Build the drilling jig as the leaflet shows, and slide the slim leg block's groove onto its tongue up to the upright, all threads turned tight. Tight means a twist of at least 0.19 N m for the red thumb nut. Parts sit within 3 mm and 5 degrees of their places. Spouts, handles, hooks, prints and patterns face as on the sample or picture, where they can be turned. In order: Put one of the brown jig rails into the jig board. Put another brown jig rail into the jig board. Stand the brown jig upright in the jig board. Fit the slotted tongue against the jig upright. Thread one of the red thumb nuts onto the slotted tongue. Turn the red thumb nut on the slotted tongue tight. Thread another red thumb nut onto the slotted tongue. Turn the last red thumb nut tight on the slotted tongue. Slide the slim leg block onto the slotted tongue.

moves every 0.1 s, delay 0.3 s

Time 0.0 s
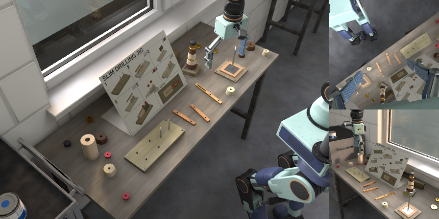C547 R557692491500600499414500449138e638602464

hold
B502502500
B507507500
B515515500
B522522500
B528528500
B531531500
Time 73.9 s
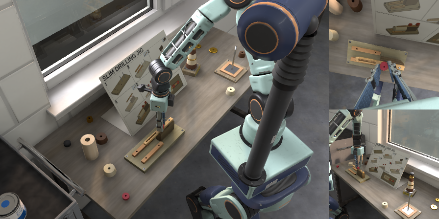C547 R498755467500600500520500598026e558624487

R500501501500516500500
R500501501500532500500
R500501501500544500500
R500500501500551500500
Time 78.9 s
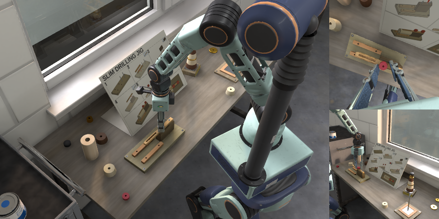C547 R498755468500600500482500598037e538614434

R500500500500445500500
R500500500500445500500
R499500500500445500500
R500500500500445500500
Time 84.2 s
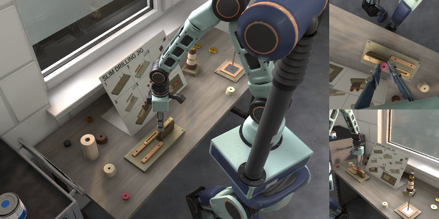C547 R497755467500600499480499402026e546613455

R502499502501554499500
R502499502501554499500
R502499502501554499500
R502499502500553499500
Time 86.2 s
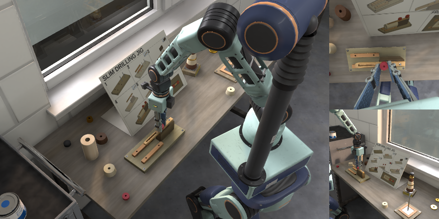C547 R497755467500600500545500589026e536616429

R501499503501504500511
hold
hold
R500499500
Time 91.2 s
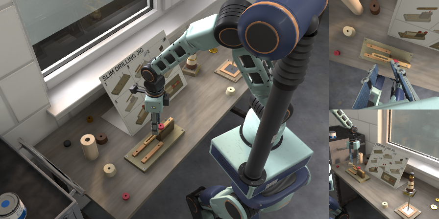C547 R490745452500600500492500600044e544611424

R481509459500455500500
R480511458499455500500
R480513459499455500500
R481515459499455500500
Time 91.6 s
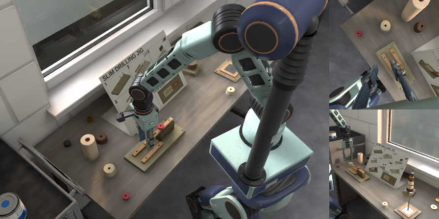C547 R482747434500600501430500572044e540614421

R482517460499455500500
R481518461499455500500
R482520463499455501500
R484522467499459501500
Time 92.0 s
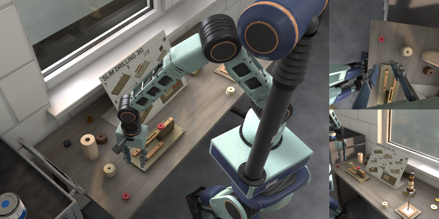C547 R474752418501600501402501520044e534618419

R490524479499476500500
R496525491500492500500
R500519498500499501500
R500511500
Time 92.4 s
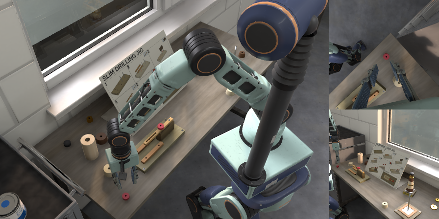C547 R467761402500600500410500456044e525626416

R500506500
R500503500
hold
hold
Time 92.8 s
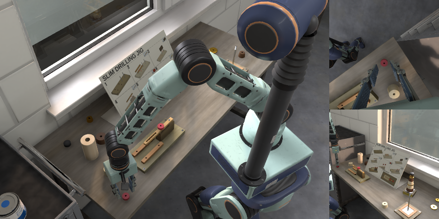C547 R466769400500600500414500449044e520632414

hold
R500501500500498500500
R500502500500495500500
R500503500500491500500
R500504499500488500500
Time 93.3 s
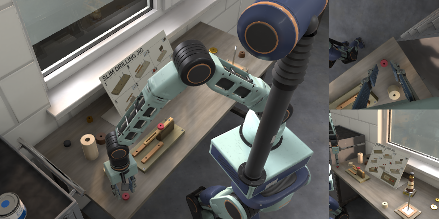C547 R466770399500600500414500449044e520632414

R500504499500487500500
R500504499500489500500
R500507500500493500500
R501510499
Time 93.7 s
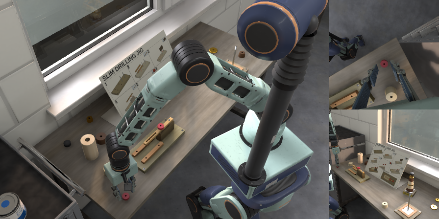C547 R466771399500600500422500437044e519633416

R501509500
R500506500
R500504500
hold
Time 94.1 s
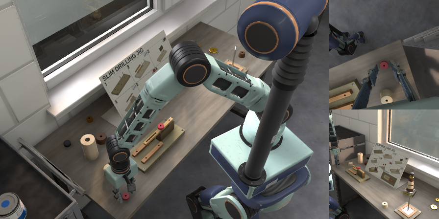C547 R466775399500600500428500430044e517635416

R500501500
hold
hold
hold
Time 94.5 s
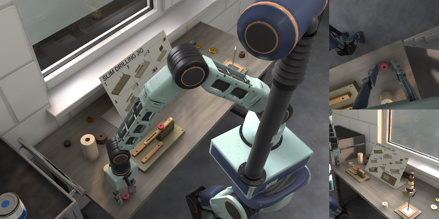C547 R466776399500600500428500431044e517636415

R500500500500500500476
hold
hold
hold
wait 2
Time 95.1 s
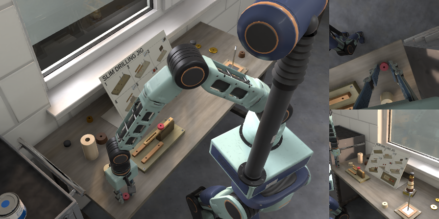C547 R466776399500600500428500431029e516636415

hold
R500500500500500500490
hold
hold
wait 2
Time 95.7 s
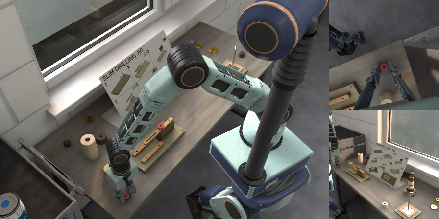C547 R466776399500600500428500431026e516636415

R500491500
R501481501500498500500
R504472507500490500500
R508470515500480499500
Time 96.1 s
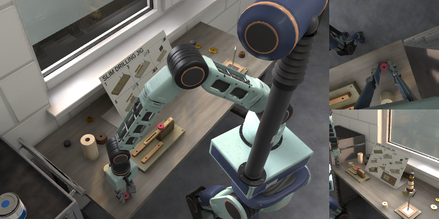C547 R466776399500600500428500431026e516636415

R512473524500468499500
R515479529500460499500
R516483531500456499500
R516484532500455499500
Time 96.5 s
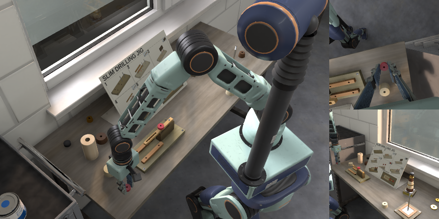C547 R469763405500600500451500413026e524626423

R516485533500454499500
R516485533500454499500
R517487532500455499500
R517487532501455499500
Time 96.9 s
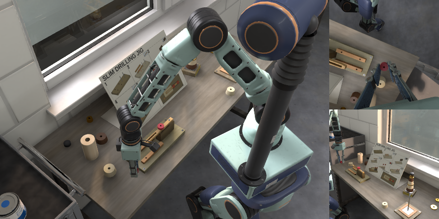C547 R476756419499600500516500401026e531619438

R517488533500455500500
R517489533500455499500
R517490534500455499500
R517491534500454500500
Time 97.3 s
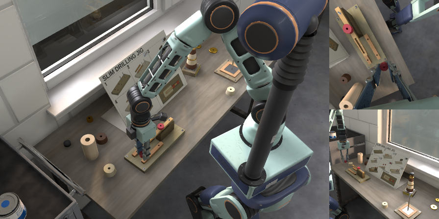C547 R482750431500600500568500427026e538616447

R517492534500455500500e523494518
R517492534501455500500
R517493534501454499500
R518494535501454499500
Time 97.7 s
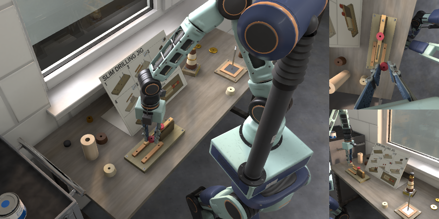C547 R491746448499600499600501494026e551612460

R518496534500455499500
R518496534500455500500
R517497534500455500500
R516499533500457500500
